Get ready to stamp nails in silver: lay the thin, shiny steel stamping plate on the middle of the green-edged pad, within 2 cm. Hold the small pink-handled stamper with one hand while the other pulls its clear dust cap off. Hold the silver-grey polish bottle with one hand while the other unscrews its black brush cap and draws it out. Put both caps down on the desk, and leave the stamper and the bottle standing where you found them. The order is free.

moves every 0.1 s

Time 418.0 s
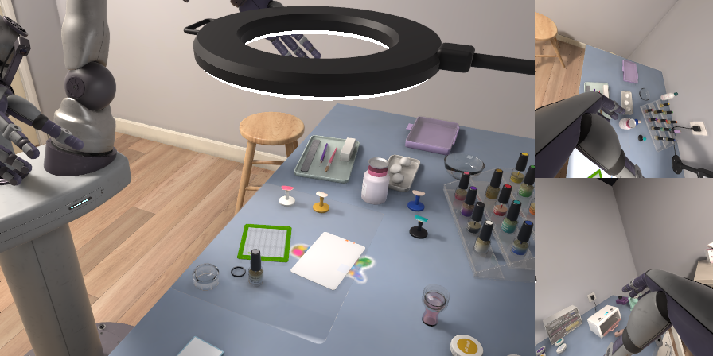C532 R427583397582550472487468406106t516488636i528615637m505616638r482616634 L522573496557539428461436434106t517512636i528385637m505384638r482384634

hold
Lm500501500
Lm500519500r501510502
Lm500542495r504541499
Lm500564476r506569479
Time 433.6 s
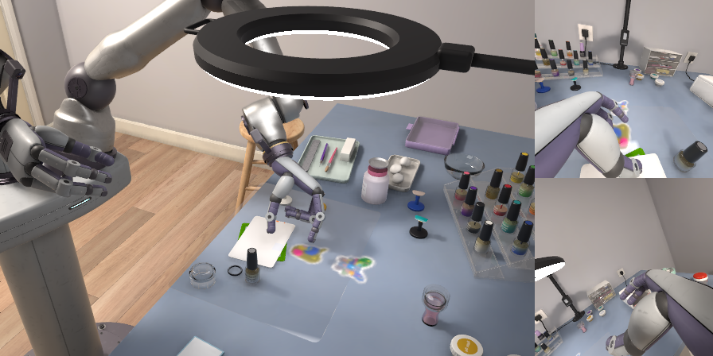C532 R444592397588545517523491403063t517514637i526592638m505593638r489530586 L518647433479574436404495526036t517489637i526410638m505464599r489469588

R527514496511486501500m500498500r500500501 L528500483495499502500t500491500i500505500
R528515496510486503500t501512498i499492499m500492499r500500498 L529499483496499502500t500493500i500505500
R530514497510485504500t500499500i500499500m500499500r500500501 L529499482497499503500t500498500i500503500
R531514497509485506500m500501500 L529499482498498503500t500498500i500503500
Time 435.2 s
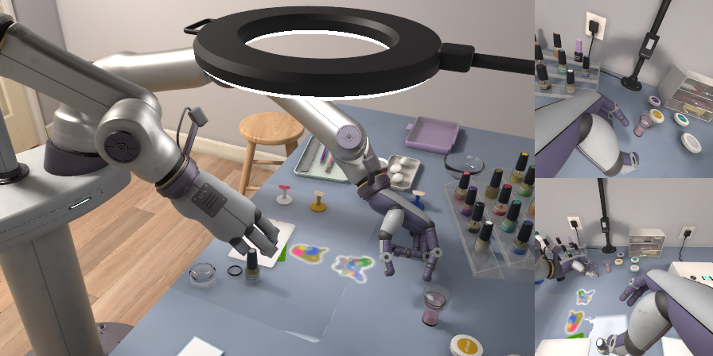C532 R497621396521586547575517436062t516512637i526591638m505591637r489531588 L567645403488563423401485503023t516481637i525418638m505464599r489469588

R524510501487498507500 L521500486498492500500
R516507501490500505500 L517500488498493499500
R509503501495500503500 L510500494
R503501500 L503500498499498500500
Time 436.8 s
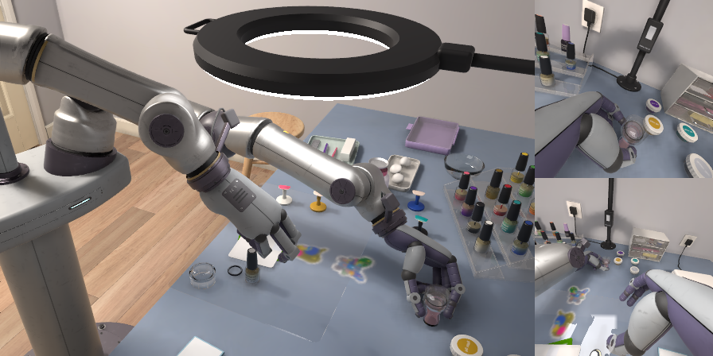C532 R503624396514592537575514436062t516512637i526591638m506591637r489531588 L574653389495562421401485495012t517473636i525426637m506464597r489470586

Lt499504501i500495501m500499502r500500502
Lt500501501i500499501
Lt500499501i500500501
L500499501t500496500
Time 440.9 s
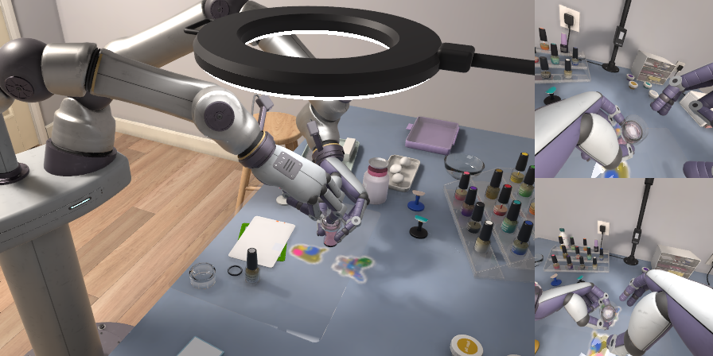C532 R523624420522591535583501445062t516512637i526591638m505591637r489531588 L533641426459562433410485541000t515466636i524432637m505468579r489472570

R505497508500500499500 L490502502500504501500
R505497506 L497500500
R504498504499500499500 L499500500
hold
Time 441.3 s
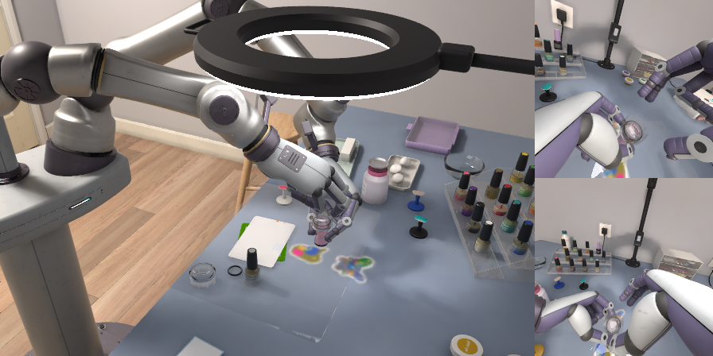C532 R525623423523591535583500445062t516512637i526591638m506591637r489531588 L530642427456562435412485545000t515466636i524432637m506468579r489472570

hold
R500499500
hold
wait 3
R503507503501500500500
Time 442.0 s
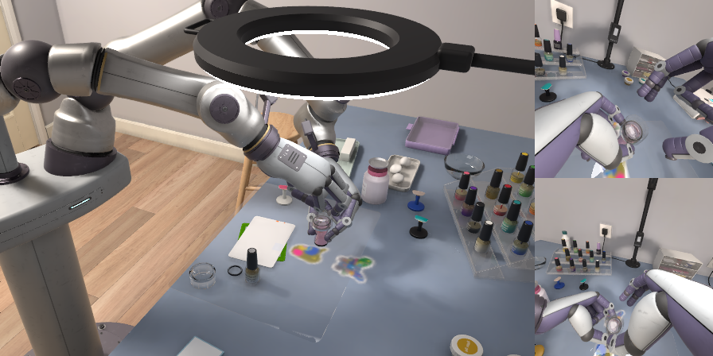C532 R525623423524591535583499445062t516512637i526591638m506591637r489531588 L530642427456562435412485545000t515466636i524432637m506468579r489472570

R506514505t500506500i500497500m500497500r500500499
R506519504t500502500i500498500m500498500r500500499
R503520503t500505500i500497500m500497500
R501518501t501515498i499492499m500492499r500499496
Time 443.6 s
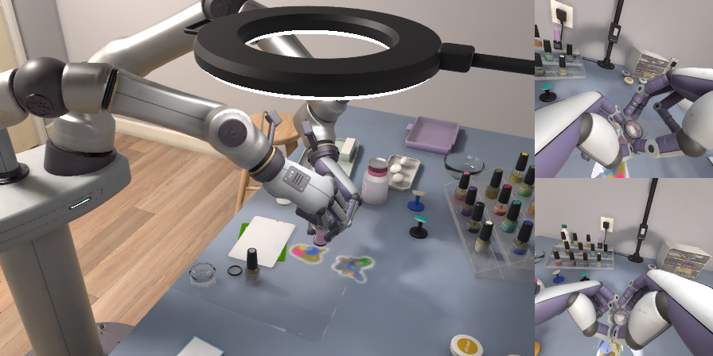C532 R527634424524591535583500445037t517527637i525581638m505580638r489531589 L530642427456562435412485545000t518467636i524433637m505468579r489472570

Rt501516496i499490498m500488496r500499495
Rt502526492i499484497m500482494
Rt502528490i499484496m500482493r500499495
Rt502529490i499484496m500482493r500499495
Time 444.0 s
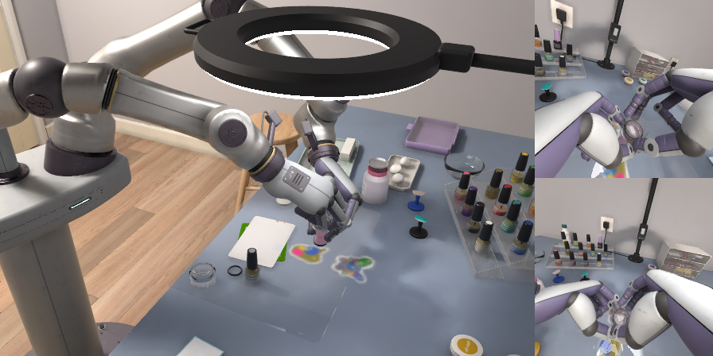C532 R527634424524591535583500445033t517529637i525578638m506578638r489530583 L530642427456562435412485545000t517467636i524433637m505468579r489472570

Rr500499495
Rr500499495
Rr500499495
Rr500499495
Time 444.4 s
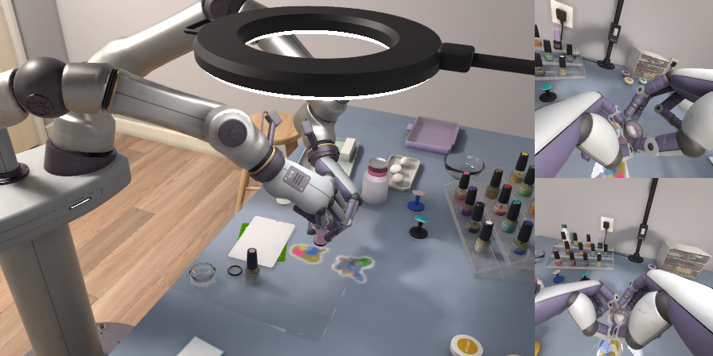C532 R527634424524591535583500445033t517529637i525578638m505578638r489528577 L530642427456562435412485545000t517467636i524433637m505468579r489472570

Rr500500495
R500499500r500500495
R500497500
R500495500
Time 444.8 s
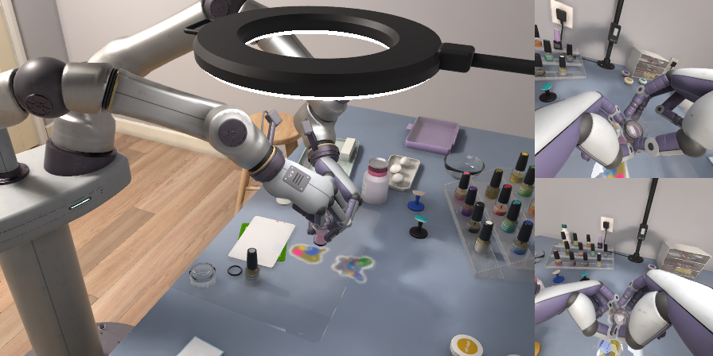C532 R527633424523591535583500445033t517529637i525578638m505578638r489528571 L530641427456562435412485545000t517467636i524433637m506468579r489472570

R500493500
R500491500 Lt506470489i498528487
R500489500
R499489500
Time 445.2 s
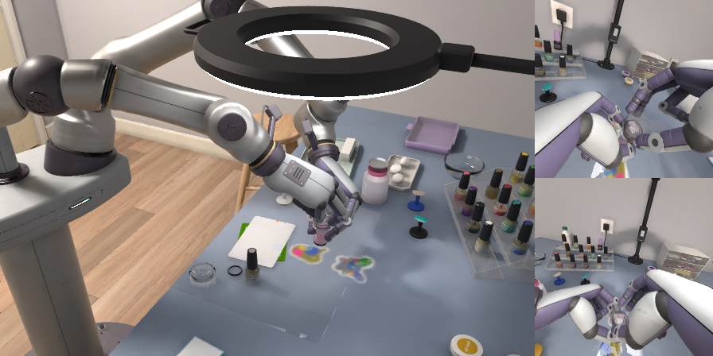C532 R528630425524591535583500445033t517529637i525578638m506578638r489528571 L530641427456562435412485545000t517467636i524432637m505468579r489472570

R499493500
R500492500
R500492500
R500493500
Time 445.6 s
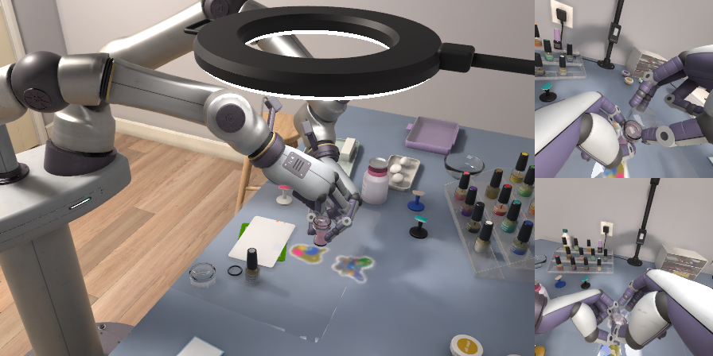C532 R527627425524591535583500445033t517529637i525578638m505578638r489528571 L530642427456562435412485545000t517467636i524432637m506468579r489472570

R500496500
hold
hold
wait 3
R500501499
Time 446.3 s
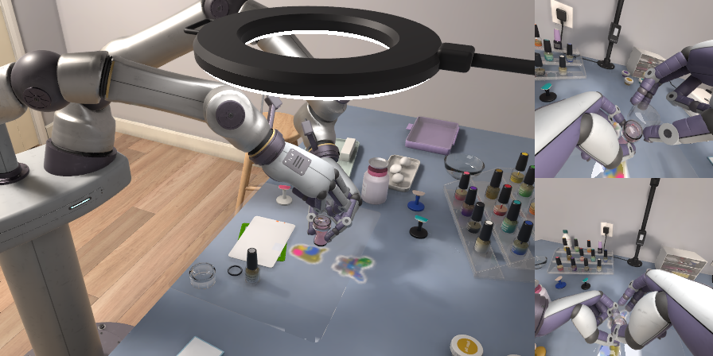C532 R527626425524591535583500445033t517529637i525578638m505578638r489528571 L530642427456562435412485545000t517467636i524432637m506468579r489472570

hold
hold
Lt505470488
hold
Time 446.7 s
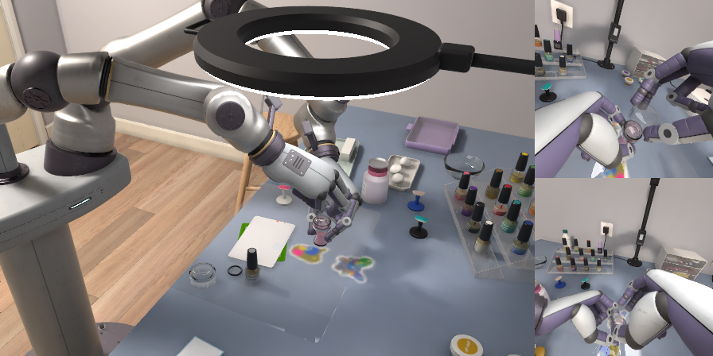C532 R527626424523591535583500445033t517529637i525578638m505578638r489528571 L530642427456562435412485545000t516466636i524432637m506468579r489472570

R500501498500502500500 L507499499500498500500
R498502495501503501500 L519497498500494500500
R496503491501504502500 L530495496500489500500
R495504487501506503500 L538494494500486500500
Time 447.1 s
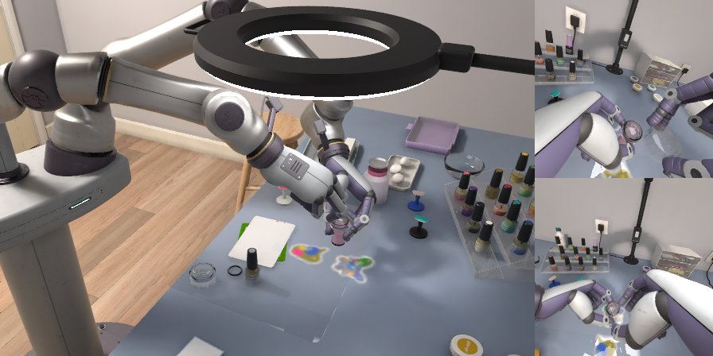C532 R526627421524591535580502440033t517529637i525578638m505578638r489528571 L540640425464562430407484534000t516466636i524432637m506468579r489472570

R494506484501508503500 L545493493500484499500
R493507481500509503500 L549492493500483499500
R493507480500510503500 L549492492500483500500
R492508478501512503500 L549492492500482500500
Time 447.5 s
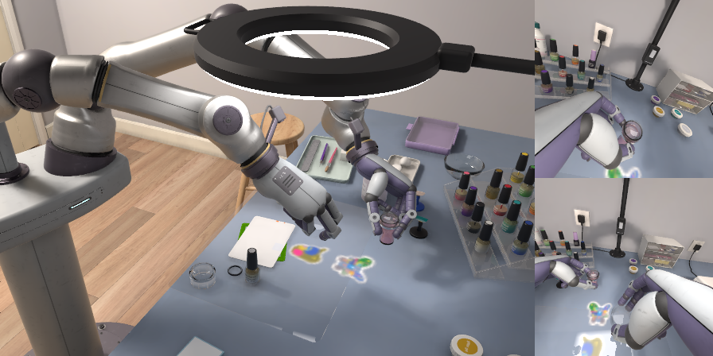C532 R523630413524592532570506429033t517529637i525578638m506578638r489528571 L562637422482562423402484510000t516466636i524432637m505468579r489472570

R491508476501512503500 L546492492500483499500
R491509476500512503500 L543493492500484499500
R491509477499512502500 L538494493500485499500
R492509477500512501500 L531495492500486499500
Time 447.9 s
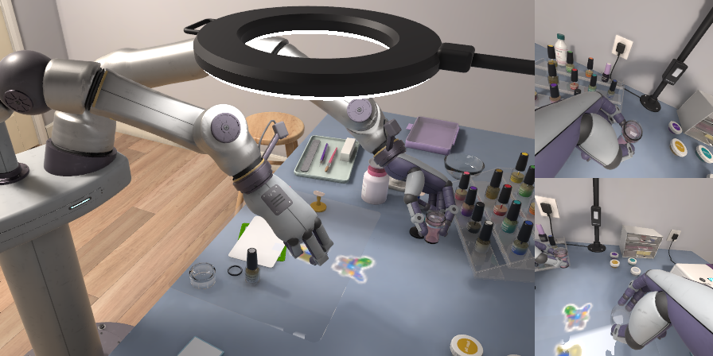C532 R519634402527592527555508417033t517529637i525578638m506578638r489528571 L581634420500562421402484487000t515466636i524432637m506468579r489472570

R492509477500512501500 L524497493500488499500
R492509478499512501500 L516499493500490499500
R492508477499512500500 L512499491500492499500
R492509477499513500500 L510501487500494499500
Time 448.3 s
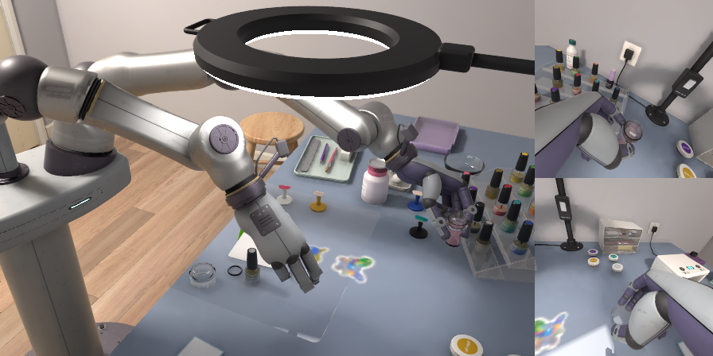C532 R516638391531593521539508408033t517529637i525578638m505578638r489528571 L588633416511562422405485474000t515466636i524432637m506468579r489472570

R492509478499513500500 L509503485
R492510478498512499500 L506505484500501500500
R492510478498512498500 L496508477499506500500
R493510479498512498500 L484512469499509500500t508471488i498529486
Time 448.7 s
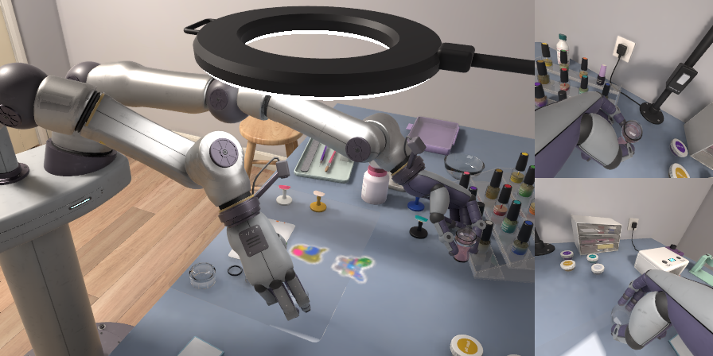C532 R513642382536592512521505402033t517529637i525578638m506578638r489528571 L588636407508561421404485479000t515466636i524432637m505468579r489472570

R493511478498512498500 L477514466500510499500
R493513479498511497500 L476516468500510499500
R493515482498510497500 L478515472500509500500
R494518484498508498500 L481516476500507500500
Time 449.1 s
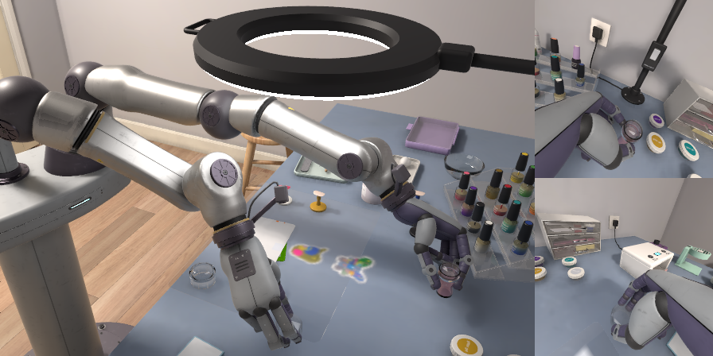C532 R510648372541591503505501400033t517529637i525578638m505578638r489528571 L578643393497562421401485492000t516466636i524432637m506468579r489472570

R497517490499505498500 L486518483499504500500
R499517495499503499500 L491523489
R500514499 L495523494
R500509500500500500500 L498513498500500500500
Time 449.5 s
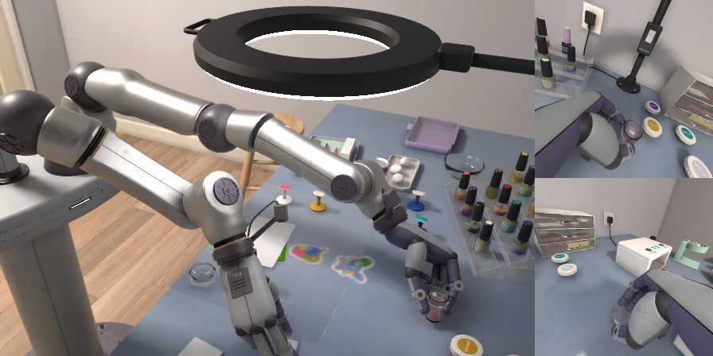C532 R510654370542591500501500400033t517529637i525578637m506578638r489528571 L574651389495561421401485495000t516466636i524432637m505468579r489472570

Rt501515496i500492498m500491497 L499505500t504485496i499515495
Rt500501500i500501500m500501500 Lt500501500i500501500
R500500501t500499500 Li500499500
Rt500499500i500502500m500502500 Lt500501500i500499500
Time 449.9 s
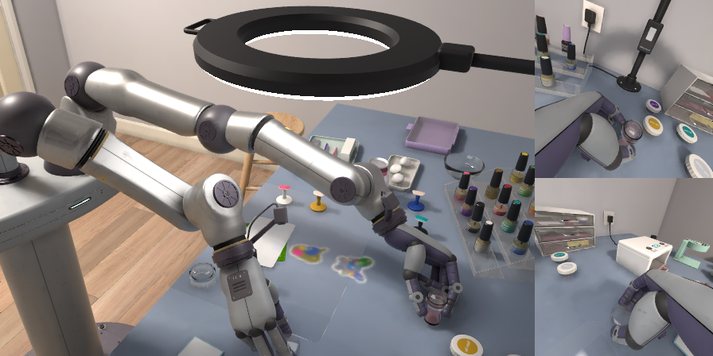C532 R510655370542591501502500400037t517527637i525580638m505580638r489528571 L574652389495561421401485495003t516469636i524430638m505468579r489472570

Rt500499500i500502500m500502500 Lt500501500i500498500
Rt500498500i500502500m500502500 Lt500502500i500498500
Rt500489500i501508500m500507500r500500507 Lt501509500i501491500m500499508r500500507
Rt500490500r500501510 Lt500512500i501489500m500498513r500499510
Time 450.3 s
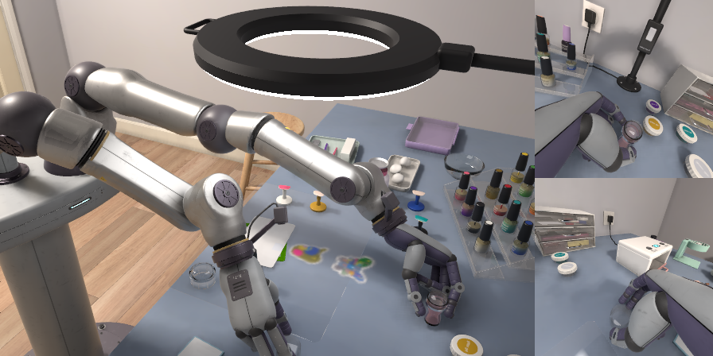C532 R510655370542591501502500400049t517520637i526586638m505585638r489528574 L574652389495561421401485495012t516474637i525424638m506467583r489472574

Ri500504500m500504500r500501510 Lt500509500m500498513r500499510
Ri500499500r500502510 Lm500497509r500498510
Rr500502508 Lm500498507r500498508
Li500499500
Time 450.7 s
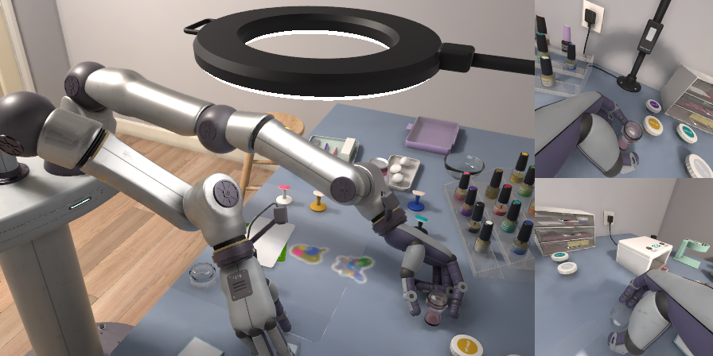C532 R510655370542591501502500400054t517516637i526587638m506587638r489530587 L574652389495561421401485495023t516481636i525418638m505464596r489470586

Lm500499503
Lr500500501
Lr500500501
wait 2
R500491500 L501493509501501501500
R500482500 L501486519501502501500
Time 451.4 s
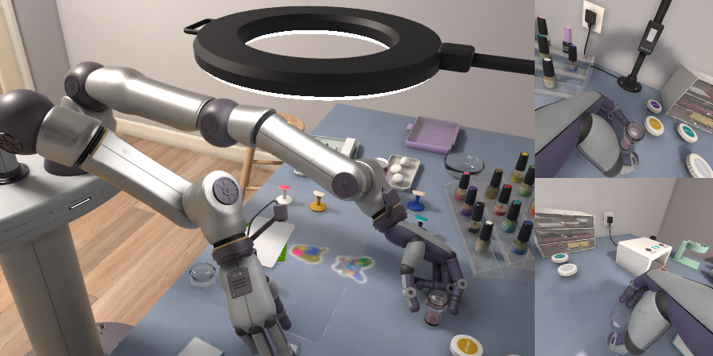C532 R510652370543591501501500400054t517516637i526587638m505587638r489531588 L574650392494562421401485496024t516481636i525417638m506464598r489470588

R498475506500501500500 L493484526503506502500
R496472512501504500500t500502500i500498500m500498500 L480490527505512503500
R493471519502506500500t500505499m500497499 L473494523505516503500
R491473525502508500500t500502500i500499500m500498500 L470500517504518503500
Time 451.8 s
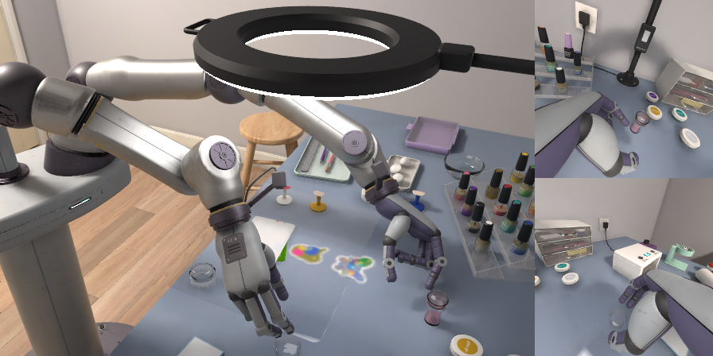C532 R507640377543590500495502400050t517519636i526585638m506585638r489531588 L565647402478566428403481513024t516481636i525417638m505464598r489470588

R489476529502509500500t500505499i500498500m500497499 L468503513502519502500
R488480531502509500500t500499500i500499500m500500501 L468504511500519502500
R487485534502509501500m500501500 L466503511499520502500
R487491535502509502500i500501500m500501500 L465502510499519501500
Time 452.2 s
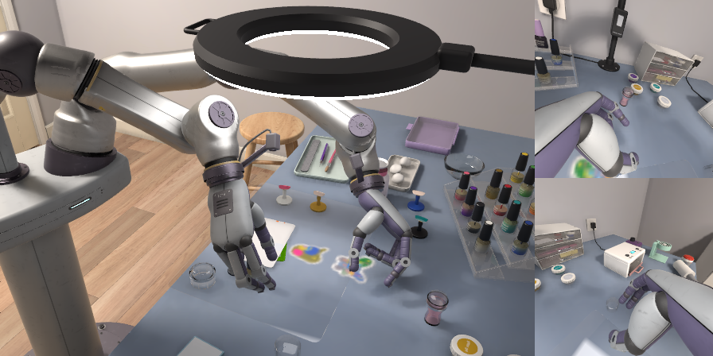C532 R502632391542590496481505402049t517519636i525584638m505585638r489531588 L549648408457565437410479539024t516481636i525417638m505464598r489470588

R487497536502509502500 L462500510498519500500
R487502536502508503500 L459499509498519501500
R487505535501507503500 L456498510498520501500
R488505532501507503500 L453497510498520500500
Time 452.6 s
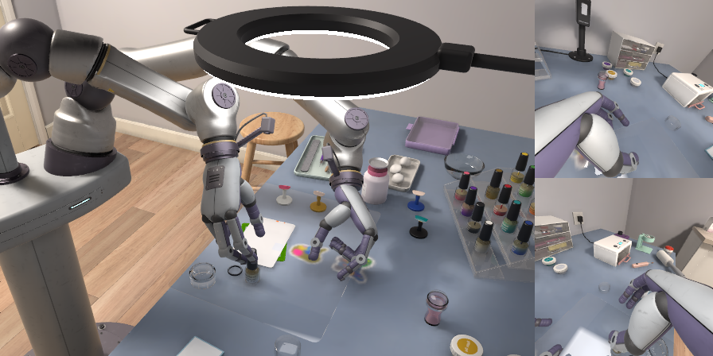C532 R496633406539592493469506405050t517518636i526585638m505585638r489531588 L530647412441564450425481564024t516481636i525417638m505464598r489470588

R490505526501506502500 L453496509498519500500
R493504519500504502500 L455496509497518501500
R496502511 L461497508497516501500
L470498506497512501500
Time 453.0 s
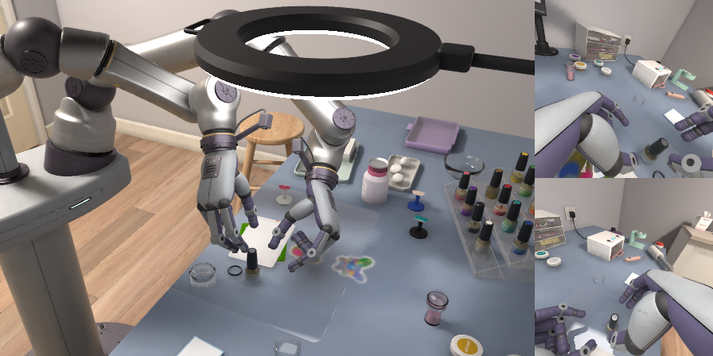C532 R493634413536593491464505407050t517518636i526585638m505585638r489531588 L511646416431562463443484580024t516481636i525417638m505464598r489470588

R500500500 L482498503498507501500
hold
R500500500 L500500500500501500500
hold
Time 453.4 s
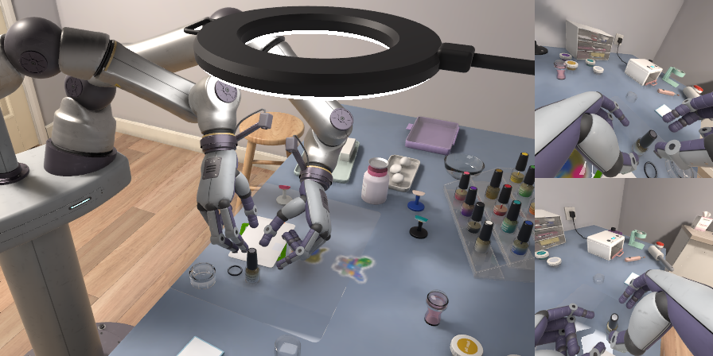C532 R493634413536593491464505407050t517518636i526585638m505585638r489531588 L508645417429562465446485583024t516481636i525417638m505464598r489470588

R500500500t500502500i500498500m500498500 L499501499
R503505496t500505500i500496500m500495500 L493506498
R506510492i500496500 L487510497501500500500
R505515493501501500500t500504500i500496500m500495500 L484513495
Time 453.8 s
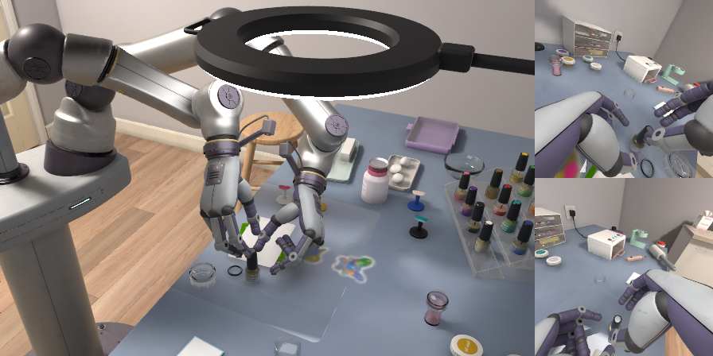C532 R495637411536593491464505407041t517523636i525581638m506580638r489531588 L504648416429562466446485583024t516481636i525417638m505464598r489470588

R503517497t500503500i500496500m500495500 L483513494t501498500i500502500
R502515498t500503500i500496500m500495500 L485513494t500495500i499505500
R500512500t500503500i500496500m500497500 L489509495
R500507500t500503500 L494506497t500493499i499506499m500501499r500500499
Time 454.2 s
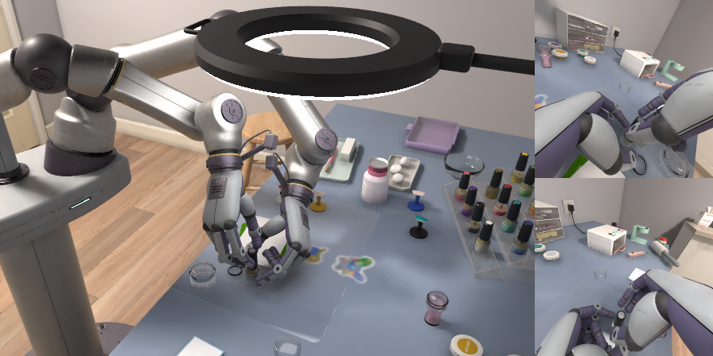C532 R495643410536593491463506407033t517526636i525576638m505575638r489531588 L498653413429562466446485583017t516477636i525422638m506464598r489470588

R500502500t500505499m500497499 Lt500500501i500501500m500500501r500499500
Rt499500500m500500501 Lt501497500i500505499m500501500r500500499
Rt500503500i500498500m500498500 L500499501t501489498i499513497m500502496r500501495
Rt501511498i499494499m500494498r500499496 Lt500497500i500502500m500499500r500500501
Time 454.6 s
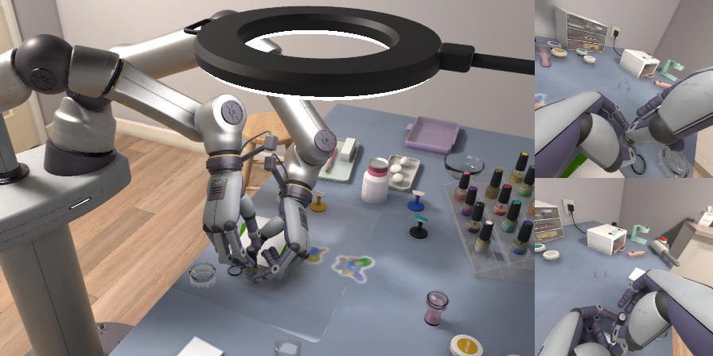C532 R495643410536593491463506407028t517529636i525574638m505573638r489531588 L498653413429562466446485583006t517470636i524430636m506465596r489470585

Rt500502500i500497500m500496500r500500501 Lt500502501i500500502r500500502
Rt499501501i500497501m500496501 Lt501493499i500505499m500499501r500500501
Rt499500501i500498500m500497501 Lt502479494i499520493m500502495r500501495
Ri500496500m500496500 Lt503468489i498529487
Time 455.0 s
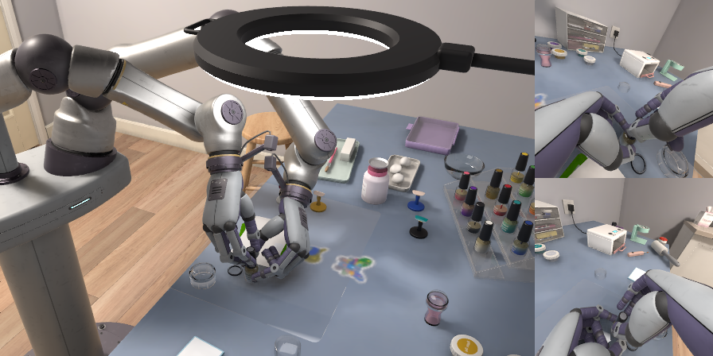C532 R495643410536593491463506407019t516533637i524570638m505567638r489531588 L498653413429562466446485583003t517468636i524431637m506465595r489470584

Rt500504500i500495500m500495500 Lt503471490m500502495r500501495
Rt500499500m500495500 Lm500502495r500501495
Ri500495500m500495500 Lm500502495r500501495
Ri500495500m500501500 Lm500502495r500501495
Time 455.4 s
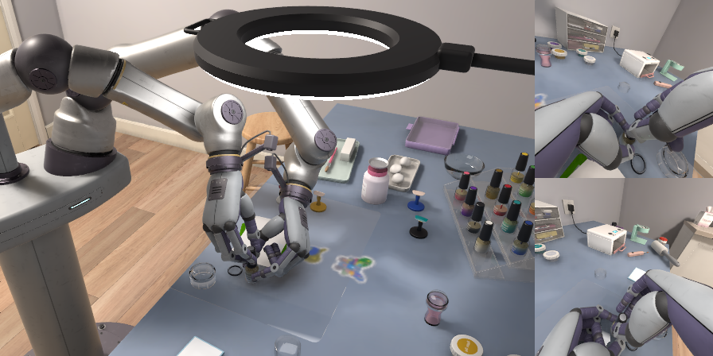C532 R495643410536593491463506407015t516531637i524564638m505562638r489531588 L498653413429562466446485583001t515467636i524432637m506467588r489471578

Ri500495500 Lm500501495r500501495
Ri500495500 Lm500501495r500501495
Ri500495500 Lm500501495r500500495
Rt501511497i500496498m500494497r500500498
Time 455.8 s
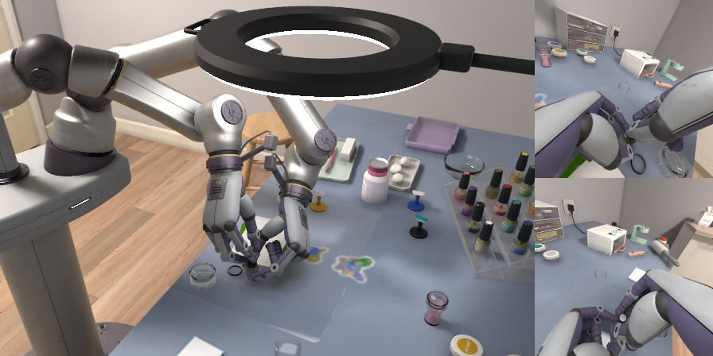C532 R495643410536593491463506407014t516531637i523559638m505565638r489531588 L498653413429562466446485583000t515467636i524432637m505469582r489472572

Rt502520494i499493496m500490495r500498495 Lt505472489m500500496r500500498
Rt501516496i500495497m500493497
Rt501516496i499492497m500493498r500499495
Rt502519494i499491496m500491496r500499495
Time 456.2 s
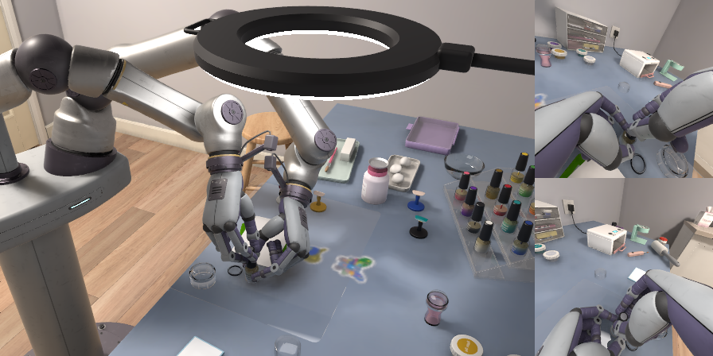C532 R495643410536593491463506407010t517534636i523559637m506562637r489529582 L498653413429562466446485583000t515467636i524432637m505469579r489472571

Rt502520494i499489496r500499495
Rt502521493m500489495r500499495
Ri499489496r500499495
Rr500499495
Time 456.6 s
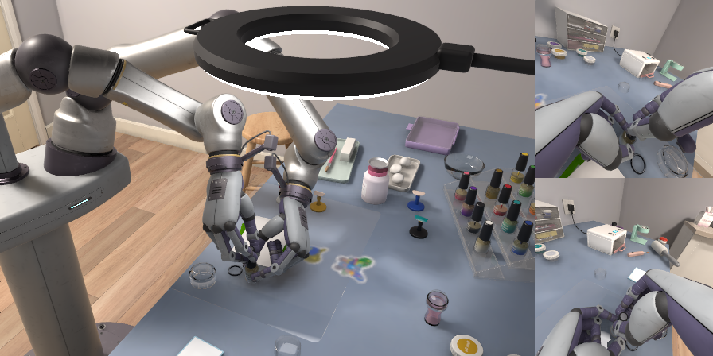C532 R495643410536593491463506407009t517535636i523559638m506562637r489527576 L498653413429562466446485583000t515467636i524432637m505469579r489472571

Rr500500495
R500500500500499500500
R500500500500494500500r500501497 L501500499500502500500
R500500499500488500500 L501500499500504500500t506473490
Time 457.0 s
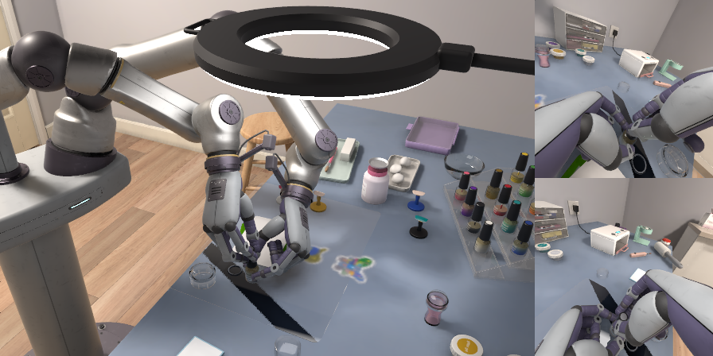C532 R495643410536593494469505405009t517535636i523559638m506562637r489528571 L498653413428562467448484584000t515467636i524432637m506469579r489472571

R500500498500483499500 L500501499500507500500
R500499498500478499500 L500501498500509500500
R501499497500471500500 L500500497499511500500
R502498498500464500500t497521493m500492496 L500500497499513500500
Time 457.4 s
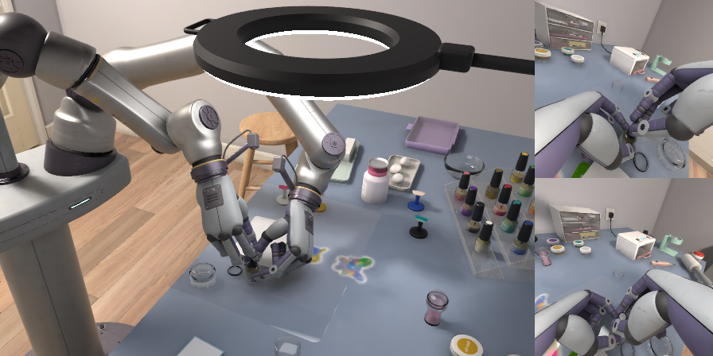C532 R496643410536593507507505400007t522535637i523559638m505559636r489528571 L499653413425562478461485591001t517467636i524432637m505469579r489472571

R502498498500460500500t495524491i499487495m500492496 L500501497500515500500
R502499499500461499500t495527490i499486494m500491496 L500501497500515500500
R502499499500461499500t495530488i499485493m500489494 L500501497500515501500
R501499499501461500500m500487493 L499500497500515501500
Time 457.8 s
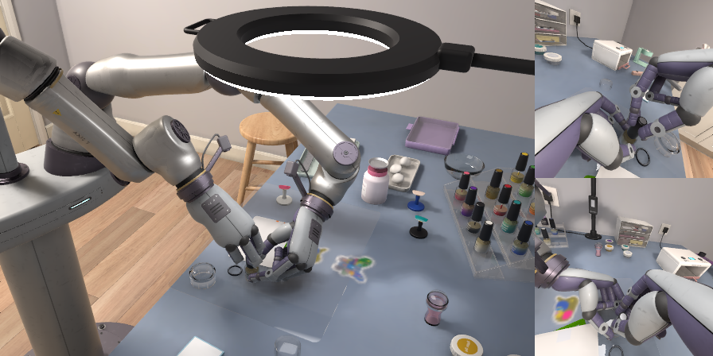C532 R496643411525593526563505422008t519535637i523558637m505561637r489528571 L499653413421562496483485597001t517467636i524432637m505469579r489472571

R501499499501467500500 L499500497500512500500
R501499498501474500500t498524492i499488495m500489495 L500500497500509500500
R502499499501485500500t499509497i500496498m500496498 L501500499500505500500
R501499500501497500500t501500500i500501500m500501500
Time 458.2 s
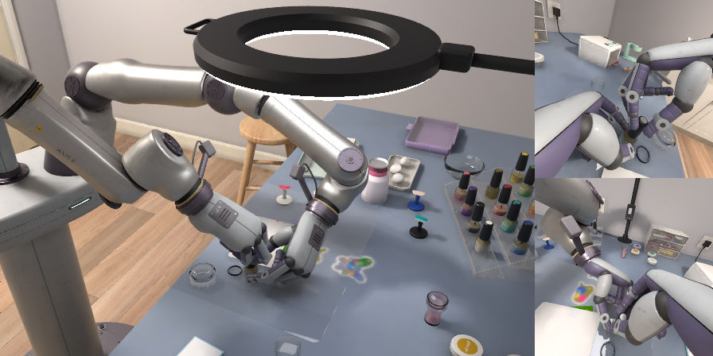C532 R496643411515593533584505445009t518534637i523559637m505562637r489528571 L498653413422562505494484599001t518467636i524432637m506469579r489472571

R501500500501506499500t500499500i500501500 L500500501500498500500
R501500499501513499500t500499500i500501500m500501500 L500500501500495500500
R500500500500522500500t500498500i500502500m500502500 L500500501499492500500
R499500501500531500500t500496500i501506500m500506500r500500502 L501500502499488500500
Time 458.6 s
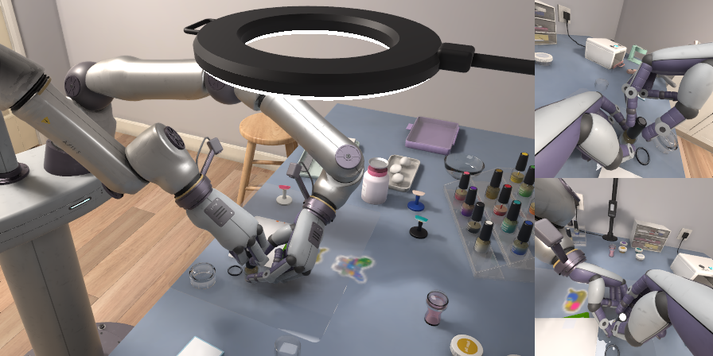C532 R496643411524593529567505426015t518532637i523562638m506564637r489528571 L498653412421562497485485598000t517467636i524432637m506469579r489472571

R498500501500536500500t499495499i501512500m500508500r500501509 L501500503500486500500
R498500501500536500500t499498500i501509500r500501510 L500500503500487500500
R498500502500536501500t499502500r500502510 L499500502500487500500
R499501502500537501500t499503500r500502509 L499500502500486500500
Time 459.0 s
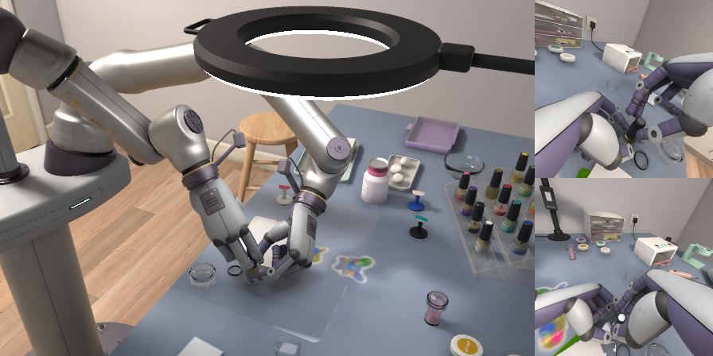C532 R496642410536593513519506402025t517530637i524572638m505572637r489530582 L498653413424561481465485592000t517467636i524432637m506469579r489472571

R499501503500537500500 L499500503500486500500
R498501503500536500500t499503500i500498500m500499500r500501504 L500500502500487500500
R498501504500531501500t499505500i500495500m500496500 L500500502500489500500
R498502504500524501500t500505500r500500501 L499500502501492500500
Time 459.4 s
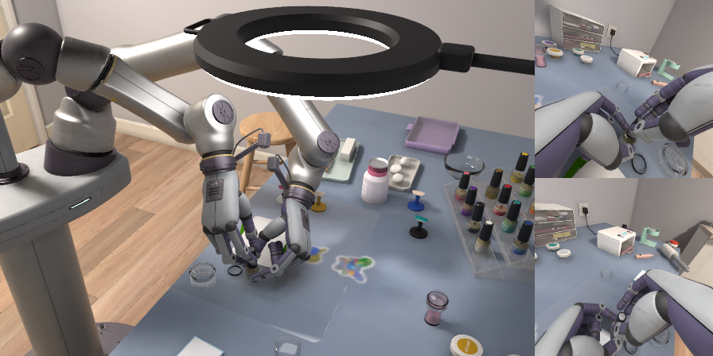C532 R495642411538592495471506405019t516533637i524568638m505569637r489531588 L498653413428561467448485584000t517467636i524432637m505469579r489472571

R498502503499513501500t500499500i500495500m500496500 L499500501501496499500
Rt500499500i500495500m500496500
Ri500495500m500496500
R501500500500500500500i500495500m500496500
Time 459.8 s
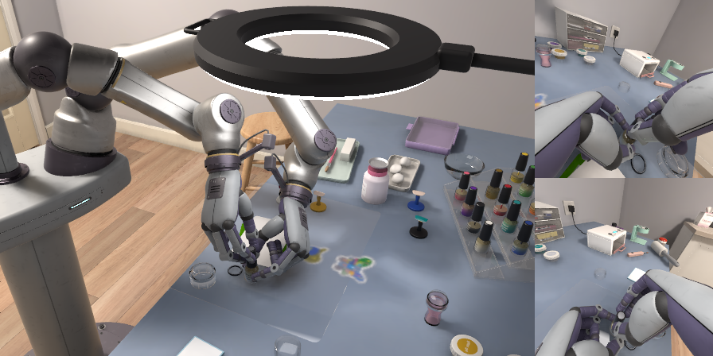C532 R495643411536593491464505407015t516532637i523563638m505564637r489531588 L498653413429562466446485583000t516467636i524432637m505469579r489472571

Ri500500499m500496500
R500500500500499500500i500501500m500496501
R500500499500490500500m500496501 L500500499500503500500
R501499498500479500500t501512497i499494498m500496497r500499498 L501500498500508500500
